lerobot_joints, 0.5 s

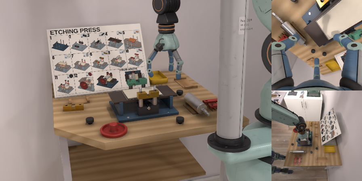R joints -17 24 108 -2 44 -2, 435 138 133, -3 -1 -100, 93 36 -3, 102, tips 0 -59 147, 51 29 147, -52 30 146. Torso joints 308. Base. Camera -558 561 482, 89 -27 -36, -30 -95 -2
{"j1.pos": -17.5, "j2.pos": 24.1, "j3.pos": 108.3, "j4.pos": -2.5, "j5.pos": 44.3, "j6.pos": -2.1, "grip.pos": 72, "thumb_x.pos": 0.0, "thumb_y.pos": -59.0, "thumb_z.pos": 146.8, "index_x.pos": 50.7, "index_y.pos": 29.2, "index_z.pos": 146.6, "middle_x.pos": -51.6, "middle_y.pos": 30.0, "middle_z.pos": 146.4, "t1.pos": 307.6, "forward.pos": 0.0, "left.pos": 0.0, "turn_left.pos": 0.0}

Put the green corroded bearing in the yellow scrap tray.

{"j1.pos": -23.2, "j2.pos": 35.1, "j3.pos": 86.1, "j4.pos": -2.7, "j5.pos": 54.7, "j6.pos": 64.0, "grip.pos": 72, "thumb_x.pos": 0.0, "thumb_y.pos": -59.3, "thumb_z.pos": 146.8, "index_x.pos": 51.1, "index_y.pos": 29.5, "index_z.pos": 146.3, "middle_x.pos": -51.6, "middle_y.pos": 30.1, "middle_z.pos": 146.3, "t1.pos": 307.5, "forward.pos": -0.2, "left.pos": -0.1, "turn_left.pos": 0.0}
